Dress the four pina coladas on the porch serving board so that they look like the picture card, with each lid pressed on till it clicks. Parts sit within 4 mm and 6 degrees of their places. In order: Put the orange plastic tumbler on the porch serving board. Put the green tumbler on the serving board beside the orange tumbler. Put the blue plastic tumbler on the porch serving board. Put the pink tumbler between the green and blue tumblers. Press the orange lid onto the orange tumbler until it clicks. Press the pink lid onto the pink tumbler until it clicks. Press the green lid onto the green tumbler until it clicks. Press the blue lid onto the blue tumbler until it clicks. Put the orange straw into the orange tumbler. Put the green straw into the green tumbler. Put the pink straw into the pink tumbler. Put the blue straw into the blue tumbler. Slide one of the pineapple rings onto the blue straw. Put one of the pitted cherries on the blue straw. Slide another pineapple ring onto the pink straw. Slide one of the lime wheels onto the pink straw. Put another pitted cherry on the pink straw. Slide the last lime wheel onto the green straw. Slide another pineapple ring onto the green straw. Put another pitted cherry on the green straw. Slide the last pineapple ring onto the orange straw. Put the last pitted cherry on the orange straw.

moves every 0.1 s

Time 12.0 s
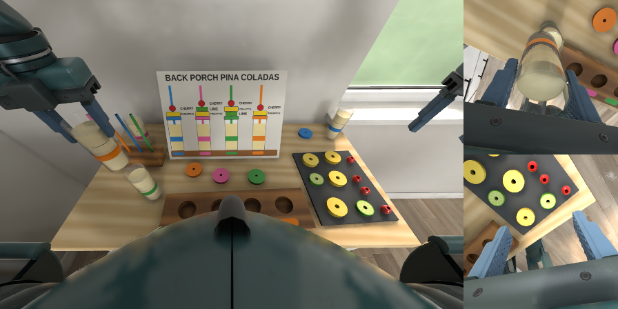C549 R605552309500600500591500458072e636529248 L438552306499600500597501526053e376523267 E500550

L556501501e526482540
L556506500e529483538
L556509499e533486538
L555510499e537489537
L556511499e541490536
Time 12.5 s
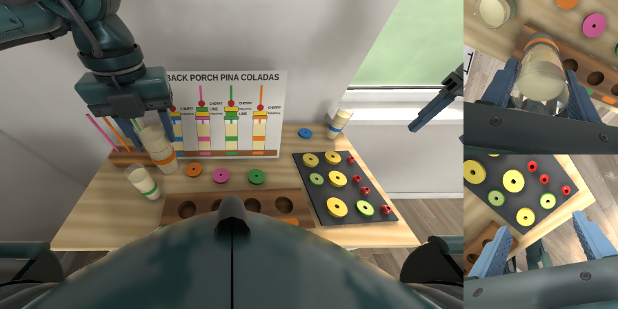C549 R605552309500600500591500458072e636529248 L464555306499600499597501526053e393515289 E500550

L556511499e545491533
L556511499501500499500
L555511499
L555512498
L555513497
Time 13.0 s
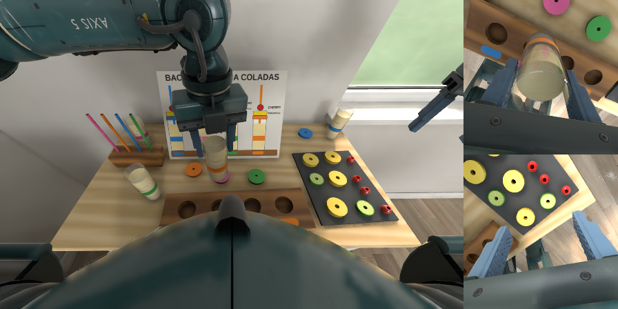C549 R605552309500600500591500458072e636529248 L497562304499600500597501526053e419511305 E500550

L555514496e554499514
L554516494e553500510
L553518492
L552520490
L551521489
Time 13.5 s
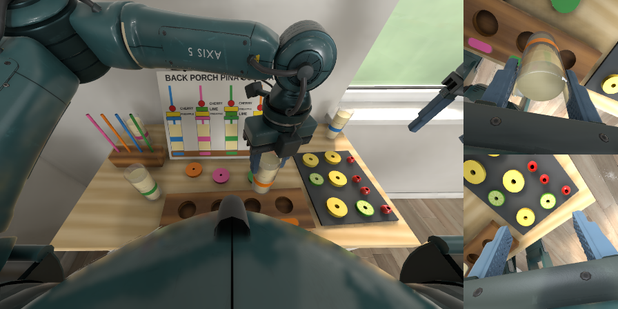C549 R605552309500600500591500458072e636529248 L525572300499600500597501526053e448513310 E500550

L548519489
L542517490
L531513494
L520508497
L509503499
